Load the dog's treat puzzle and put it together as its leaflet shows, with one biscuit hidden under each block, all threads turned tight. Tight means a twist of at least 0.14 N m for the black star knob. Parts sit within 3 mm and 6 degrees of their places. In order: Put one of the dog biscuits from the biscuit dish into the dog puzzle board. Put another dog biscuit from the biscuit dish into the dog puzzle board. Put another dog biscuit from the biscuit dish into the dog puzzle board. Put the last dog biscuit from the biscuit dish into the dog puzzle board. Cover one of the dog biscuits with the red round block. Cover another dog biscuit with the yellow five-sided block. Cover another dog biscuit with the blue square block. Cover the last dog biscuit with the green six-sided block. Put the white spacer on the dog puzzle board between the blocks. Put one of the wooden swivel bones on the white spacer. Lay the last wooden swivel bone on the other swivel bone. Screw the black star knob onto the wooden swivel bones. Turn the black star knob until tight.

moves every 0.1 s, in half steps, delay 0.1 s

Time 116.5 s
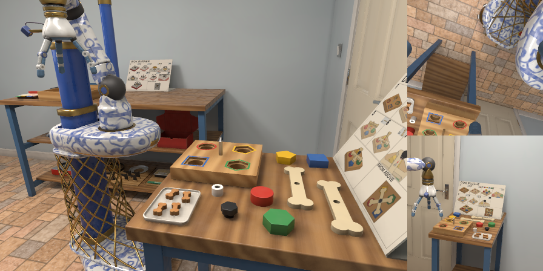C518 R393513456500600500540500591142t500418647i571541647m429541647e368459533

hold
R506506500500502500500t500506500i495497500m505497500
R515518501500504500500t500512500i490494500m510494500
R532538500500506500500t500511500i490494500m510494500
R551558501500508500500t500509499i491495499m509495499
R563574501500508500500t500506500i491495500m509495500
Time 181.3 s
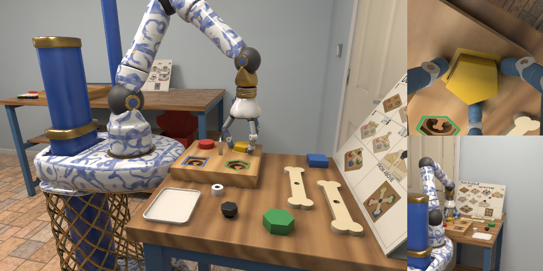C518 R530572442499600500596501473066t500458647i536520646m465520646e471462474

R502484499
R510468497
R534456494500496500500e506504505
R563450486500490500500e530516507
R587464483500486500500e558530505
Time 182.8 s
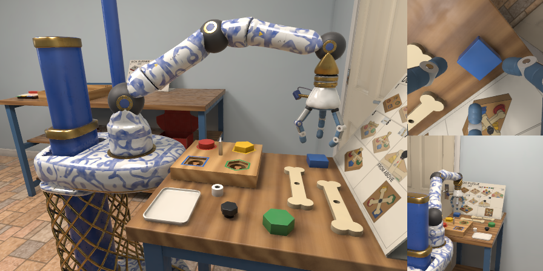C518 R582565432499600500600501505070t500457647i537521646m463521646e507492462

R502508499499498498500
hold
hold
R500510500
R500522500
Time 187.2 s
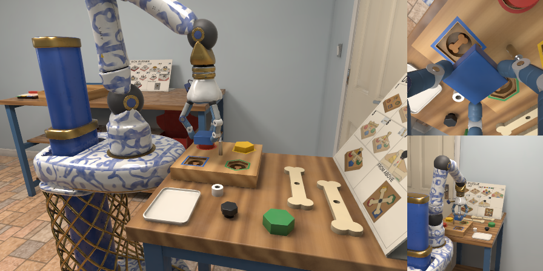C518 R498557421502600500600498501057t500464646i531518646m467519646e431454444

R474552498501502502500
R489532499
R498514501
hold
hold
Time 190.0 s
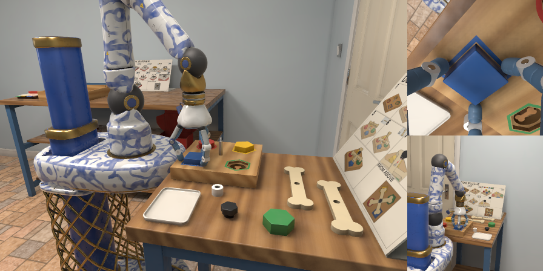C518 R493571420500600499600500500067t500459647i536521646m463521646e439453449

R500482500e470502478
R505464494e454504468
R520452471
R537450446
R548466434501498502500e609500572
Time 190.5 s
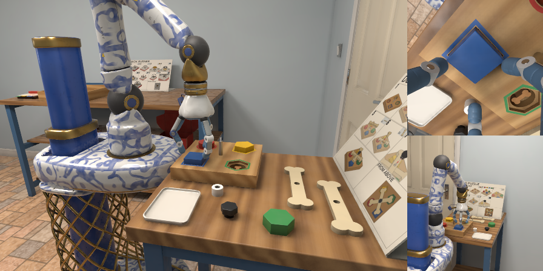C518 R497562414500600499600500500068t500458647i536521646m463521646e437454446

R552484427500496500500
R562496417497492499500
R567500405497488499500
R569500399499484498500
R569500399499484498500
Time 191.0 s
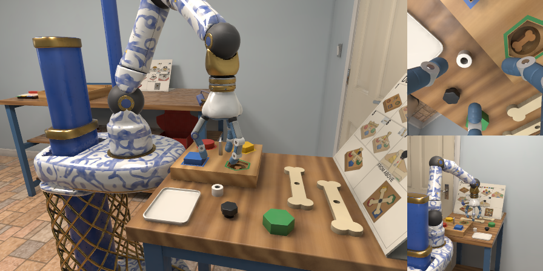C518 R513560391499600500600501509068t500458647i536521646m463521646e475463455

R569500399499484498500
R570498398499484498500
R568504403499484496500
R563520409497484497500
R547530430497486499500
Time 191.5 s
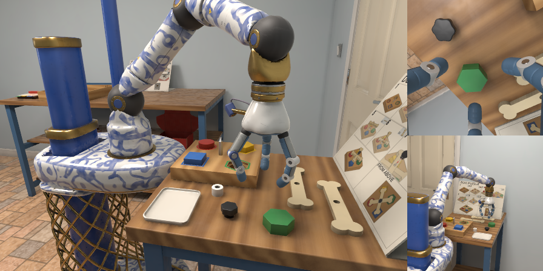C518 R532562365499600501597501524068t500458647i536521646m463521646e494480435

R526536462499488498500
R510528486499492496500
R503512497
R501502502
hold
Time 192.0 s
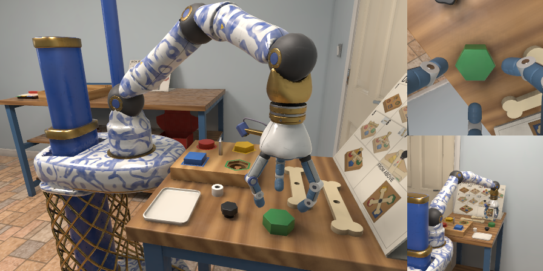C518 R535568360500600501595500530068t500458647i536521646m463521646e497485429

hold
hold
R500510500t500502500i499499500m502499500
R500522500t500503500i497498500m504498500
R500538500t500507499i492496499m508496499e513516500
R499548498t500502500i498499500m502499500e516520499
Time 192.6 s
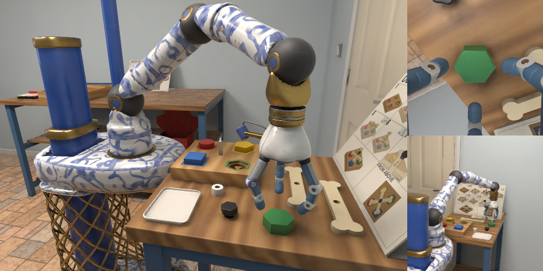C518 R535571360500600500595500530065t500459647i535520646m465520646e497486429

R500542500t500499500i501501500m499501500
R498528501
R500514500
hold
hold
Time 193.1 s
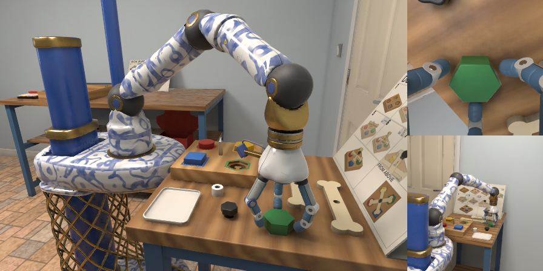C518 R535580360500600500595500530063t500461647i534520646m466520646e500489428

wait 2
Rt500503500i498499500m502499500
Rt500505500i496498500m504498500
hold
Rt500505500i496498500m504498500
Rt500505500i497498500m504498500
Rt500505500i497498500m504498500
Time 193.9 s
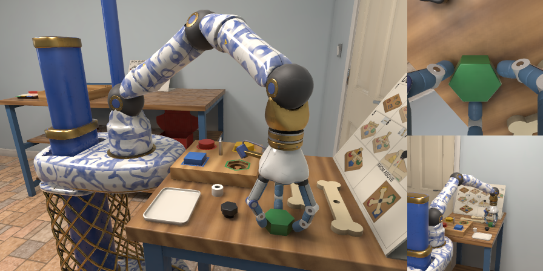C518 R535580360500600500595500530053t500466647i530518646m470518646e500489428

Rt500505500i497498500m504498500
Rt500501500i499499500m501499500
Rt500504498i495497498m505496498
Rt500508497i490494497m509494497
R498498501t500509497i489493496m511493496
R499484503
R500468506500498500500i490494497
R493450525500492500500m510494497
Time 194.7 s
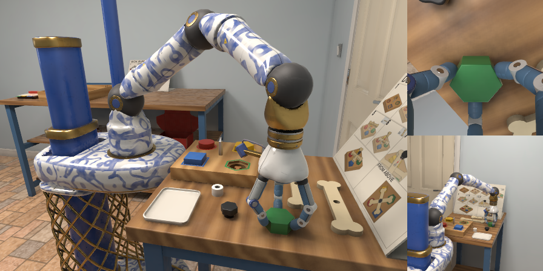C518 R535578360500600500595500530047t500469646i528516646m473516646e499488429

R486440548500488500500
R479452574500482500500
R475472592500478500500
R473488599501476502500e457446568
R471496601501474502500e455454563
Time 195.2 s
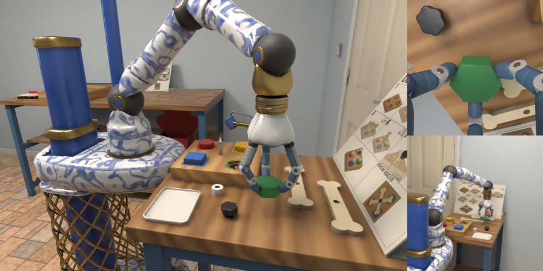C518 R531566378502600499590499544047t500469646i528516646m473516646e488472445

R474500603501474502500e449456556
R472500603503476501500e442460548
R473500599503476501500
R475502592501476502500
R483500571501480502500
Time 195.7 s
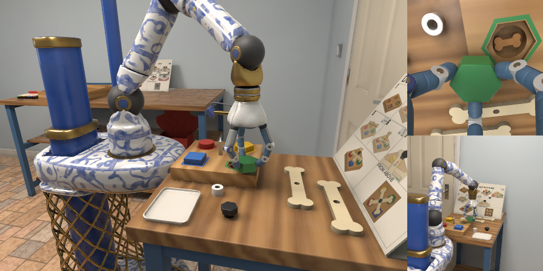C518 R524566402502600499579499562047t500469646i528516646m473516646e475463455

R489500543501486502500
R494500521
R498500507503498501500
hold
hold
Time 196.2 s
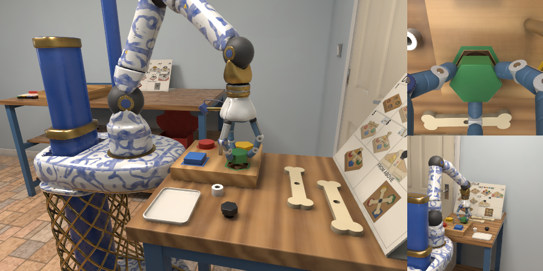C518 R521566413501600499571500570047t500469646i528516646m473516646e468459458

hold
R500504500
R500508500
R500510500
R500508500
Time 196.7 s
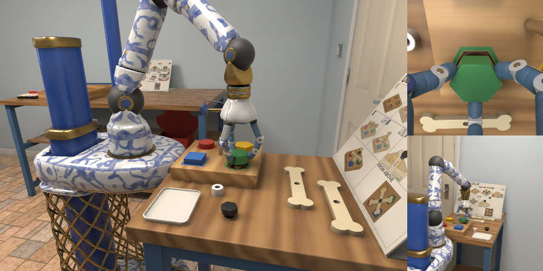C518 R521567413501600500571500570047t500469646i528516646m473516646e469460458

R500508500
R500510500
R500510500
R500510500
R500510500
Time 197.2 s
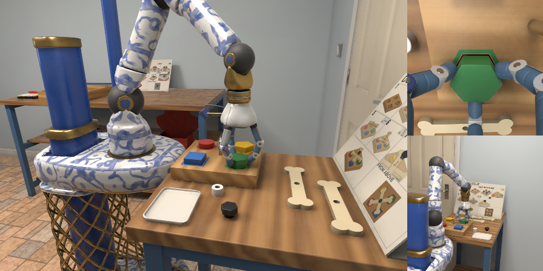C518 R521570413501600500571500570047t500469646i528516646m473516646e471460458

R500508500
R500504500
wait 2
Rt500504499i495497499m505497499
Rt500501500i499500500m501500500
Rt500499500i501500500m499500500
Rt500498500i501501500m499501500
Rt500498500i502501500m498501500
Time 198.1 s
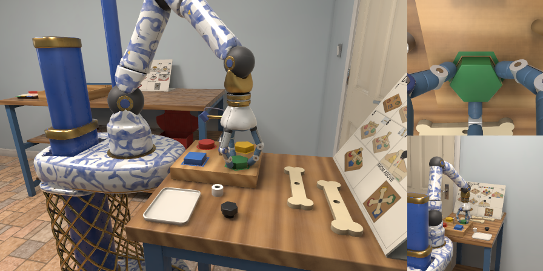C518 R521572413501600500571500570051t500467647i530517646m471517647e472461458

Rt500498500
hold
R500500500t500498500
R500494500
R500484500
R500476500m499500500
R498476501
R500482500
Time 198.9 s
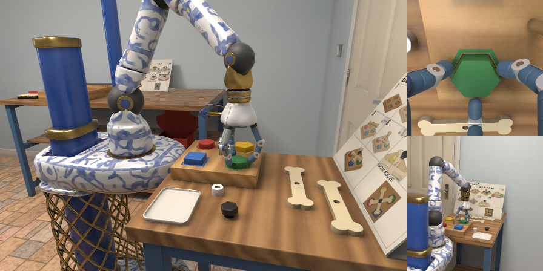C518 R521568413501600500571499570055t500464647i531518646m469518647e469460458

R500490500
hold
hold
R493492490t500503500i498499500m503499500
R484484476500498500500t500505500i496498500m505498500
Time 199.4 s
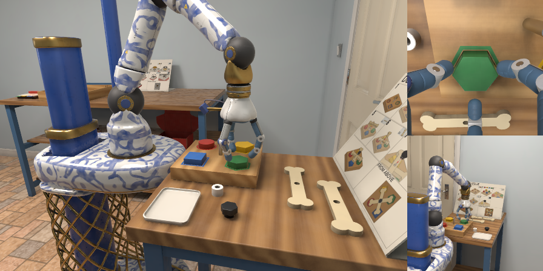C518 R521566413501600500571500570055t500464647i531518646m469518647e468459458

R466486452500484500500t500505500
R451494432500466500500t500505500i496498500m504497500
R446502421500448500500t500504500i496497500m504497500e501500470
R449510424498436501500t500503500m503498500
R465520448498442501500t500503499i496497499m504498499
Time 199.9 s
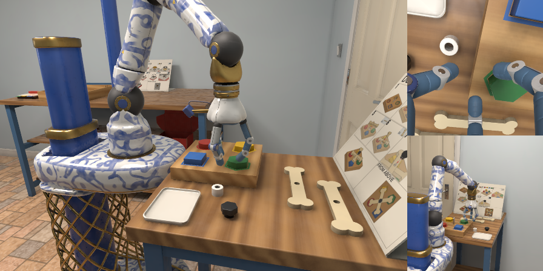C518 R511564399501600501553499585043t500471647i526515646m475515647e466458452

R481524474498456501500t500501500i499499500m501500500
R493516492498476501500
hold
hold
R500500500500500500500
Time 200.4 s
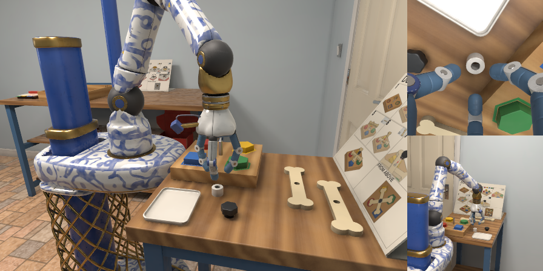C518 R506568392501600500522500598038t500473647i524513646m477514646e467459447

hold
hold
R500510500
R500522500
R503540501
R503552501
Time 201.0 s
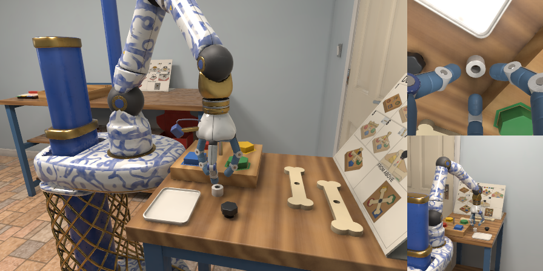C518 R506572392500600500522500598038t500473647i524513646m477514647e469460447

R502544499
R500528500
R498514501
hold
hold
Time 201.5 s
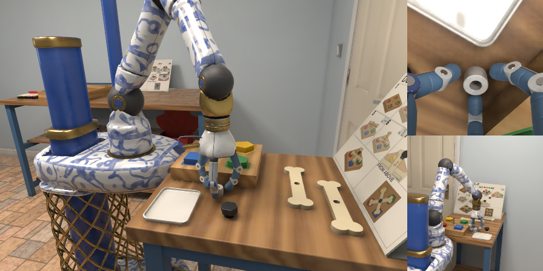C518 R506581392500600500522500598038t500473647i524513646m477514647e475463444

hold
Rt500505500i496498500m504497500
hold
Rt500505500m504497500
Rt500505500i496498500m504498500
Rt500505500i496498500m504498500
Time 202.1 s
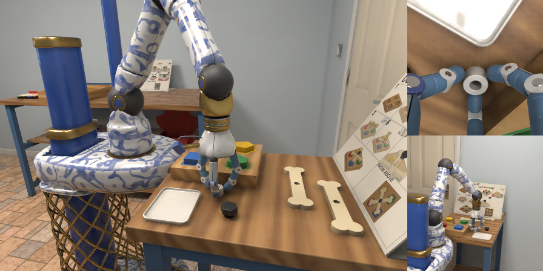C518 R506580392500600500522500598028t500479647i520511646m481511647e475463444

Rt500505500i496498500m504498500
Rt500501500i499500500m501500500
Rt500503498i496498498m505497497
Rt500506497i492495496m509494495
Rt500509496i489493494m512493494
R501492502m511494495
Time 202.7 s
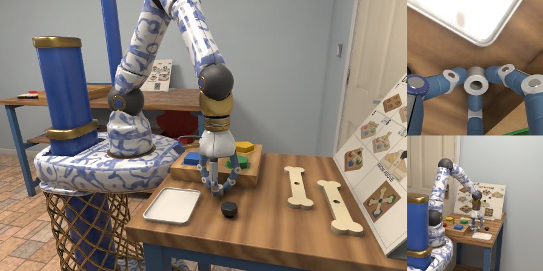C518 R506580392501600500522500598023t500482646i518510646m483510646e475463444

R501476502i490495495
R501452508500506500500i490495496
R500426521500514500500e451476532
R504418545500522500500
R508424571501526502500
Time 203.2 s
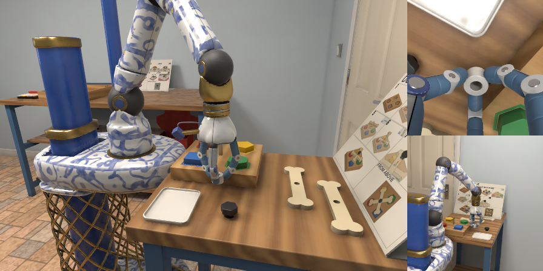C518 R507570394501600500527500596022t500482646i517510646m483510646e468460448

R509440589501528502500
R511458599503528501500
R512470605503528501500
R510478606503530501500
R509488587500526500500
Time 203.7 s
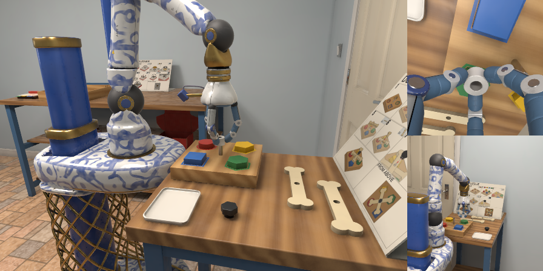C518 R510555421501600499552500585022t500482646i517510646m483510646e443453452

R506500559500520500500
R504506532503512501500
hold
hold
hold
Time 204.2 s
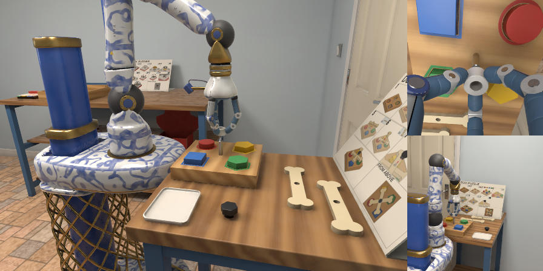C518 R511555432500600499563500578022t500482646i517510646m483510646e441453452

R500502500
R500506500
R500510500
R500510500
R500510500i490496495m510493495
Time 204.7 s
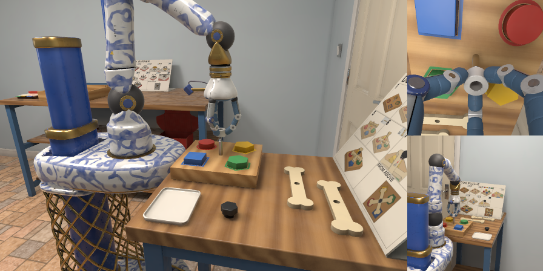C518 R511556432500600500563500578022t500482646i517510646m483510646e443453453

R500510500
R500510500
R500510500
R498510501
R498510501
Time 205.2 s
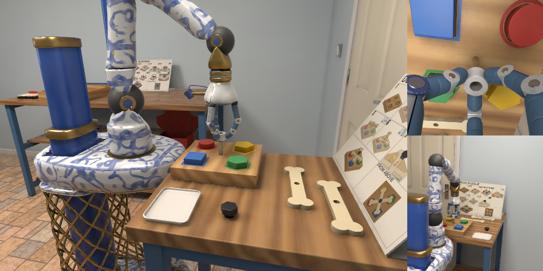C518 R511559432500600500563500578022t500482646i517510646m483509646e445454454

R500510500
R502510499
R500510500
R500510500
R500510500i491495496m511494495
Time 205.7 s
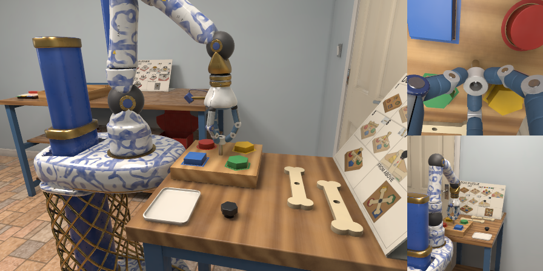C518 R511562432500600500563500578022t500482646i517510646m483509646e447454454

R500510500
R500510500
R500510500
R500510500
R500510500
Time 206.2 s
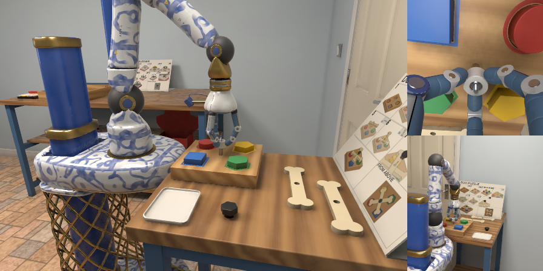C518 R511565432500600500563500578022t500482646i517510646m483509646e448454455

R500510500
R500510500
R500510500
R500510500
R500510500
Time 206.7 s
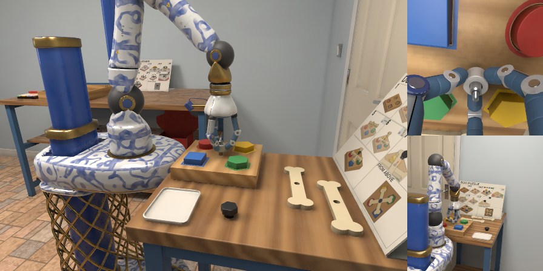C518 R511568432500600500563500578022t500482646i517510646m483509646e451454456

R500510500
R500510500
R500510500
R500508500
Ri492494496
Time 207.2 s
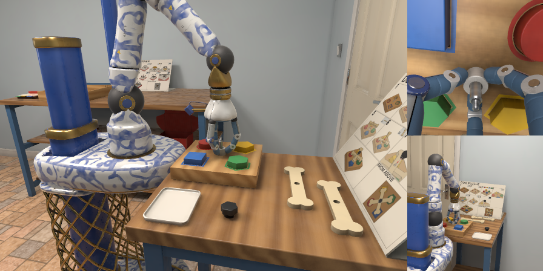C518 R511571432500600500563500578022t500482646i517510646m483509646e453455456

hold
hold
Rt500504498i496497498m506497497
Rt500501500i500501500m500499500
Rt500499500i501501500m499500500
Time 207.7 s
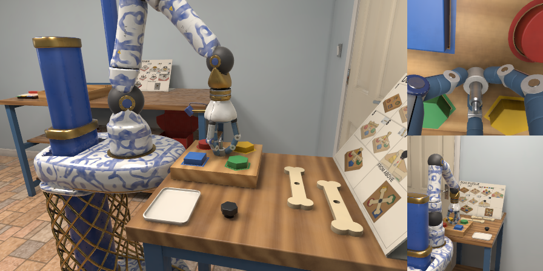C518 R511571432500600500563500578022t500482646i518510646m483510646e453455456

Rt500498500i501501500m498501500
Rt500498500i501501500m498501500
Rt500497500i502501500m498501500
Rt500491500i507504500m493504500
Rt500486500i512507500m489507500
Ri510506501
Rm494504500
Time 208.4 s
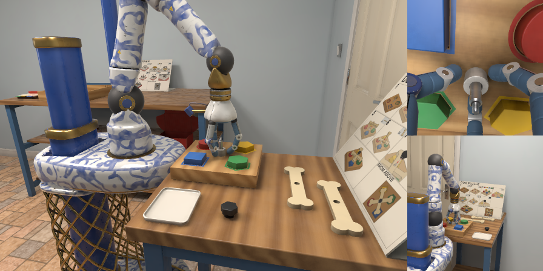C518 R511571432500600500563500578045t500469647i526515646m474515647e454455457

hold
hold
R500490500
R500474500
R503450497
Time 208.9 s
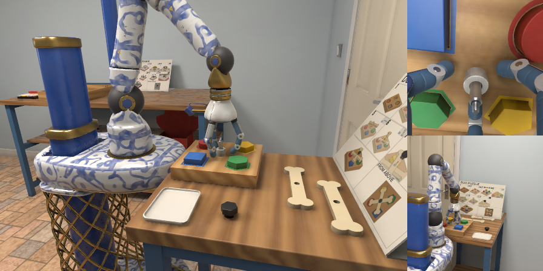C518 R511570432500600500563500578054t500465647i530518647m470517647e453455456

R512424490
R532424475
R563450453500502500500
R587480437
R595494430500504500500e622532520
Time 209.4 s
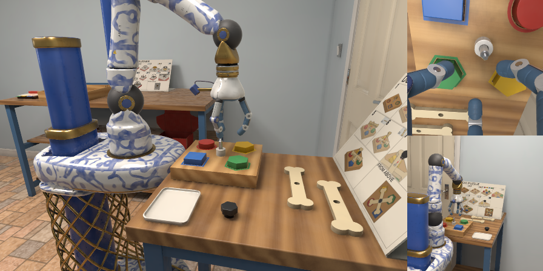C518 R520554425501600500563500577054t500465647i530518647m470517647e457456456

R593498429500504500500
R593500429499504498500
R593504429499504498500
R593510431497504499500
R577534444497504499500
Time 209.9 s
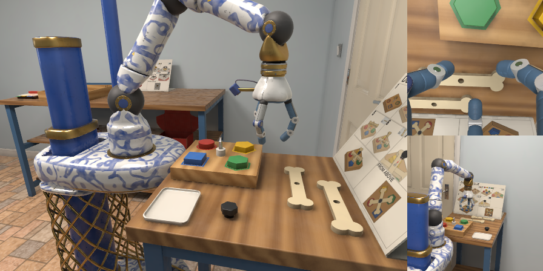C518 R543554408499600501566500575054t500465647i530518647m470517647e481466455

R547568464499504498500
R524578482e541538489
R508562493499502496500
R501536497
R497514499499502498500
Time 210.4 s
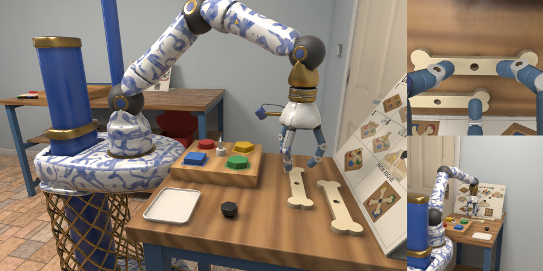C518 R555569399499600500568500573054t500465647i530518647m470518647e496478449

hold
hold
R500510500
R502522499
R502538499
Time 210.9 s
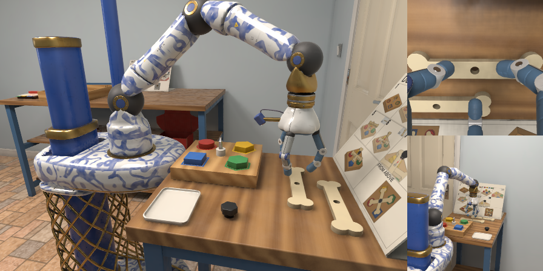C518 R555571399500600500569500573054t500465647i530518647m470518647e497479449

R500548500
R500542500
R502526499
R500512500
hold
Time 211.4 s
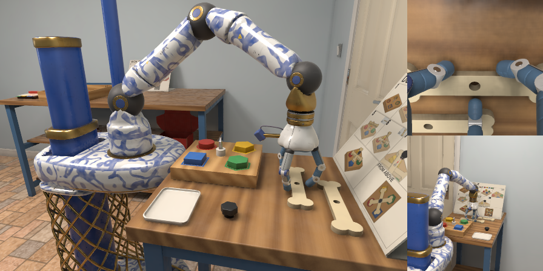C518 R555582399500600500569500573054t500465647i530518647m470518647e500483448

hold
R500500500
Rt500503500i497498500m502499500
Rt500505500i495497500m504497500
Rt500505500
Rt500505500i495497500m504497500
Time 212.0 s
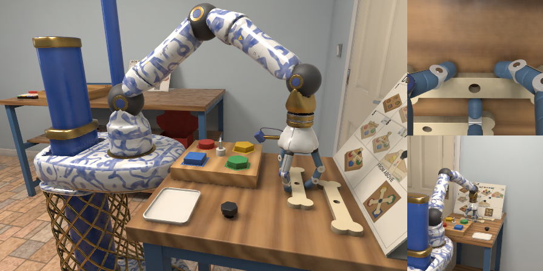C518 R555582399500600500569500573047t500469647i527516647m472516647e500483448

Rt500505500i495497500m504498500
Rt500505500i495497500m504498500
Rt500505500i499500500m500501500
Rt500502499i496499498m504498498
Rt500504498i492497497m509495497
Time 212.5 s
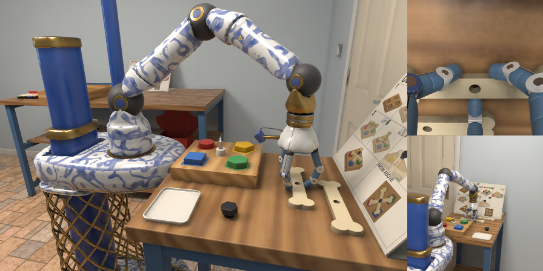C518 R555582399500600500569500573039t500475647i523513647m474516647e500482448

Rm510493496
Rt500505498
Ri495500499m508494498
R500496500t500504499
R498482501i495501499m509495497
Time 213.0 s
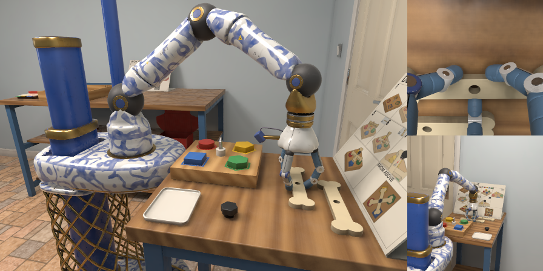C518 R555582399500600500569500573035t500476646i520510646m474514647e500483448

R497464503500498500500t500503499
R485436511500490500500
R469414522500478500500e450450522
R445420538500470500500i495502499m509494497e432438530
R424438551501464502500
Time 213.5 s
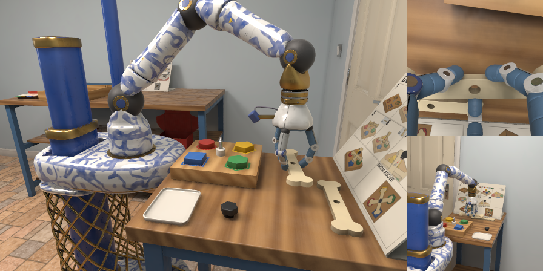C518 R548565404501600500558500582035t500477646i520510646m474515647e489471452

R412456559501462502500
R405470566501462502500i495498498m509495497
R404476568501460502500
R404478568501460502500
R405482566501460504500
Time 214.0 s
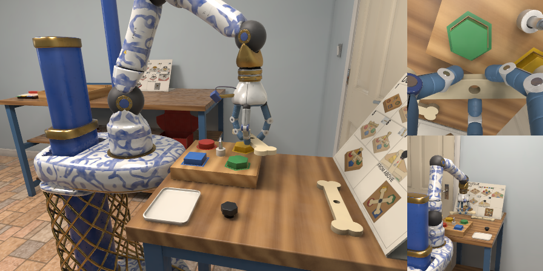C518 R524556421502600499525500597034t500477646i520509645m474515647e458456455

R412488559501462504500
R436498543501470502500
R462506527501478502500
R483506514501486504500t500503499i495501499m509494497
hold
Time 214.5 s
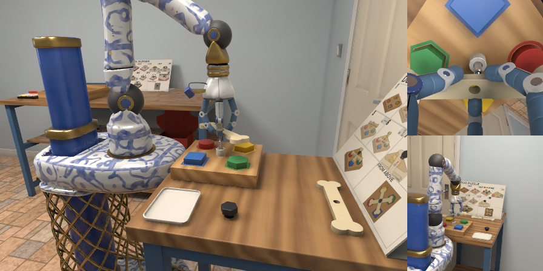C518 R509555431501600499502501600034t500477646i520509645m474515647e440453452

hold
hold
R498502501501502497500
R496506501503504495500
R496508499505504494500
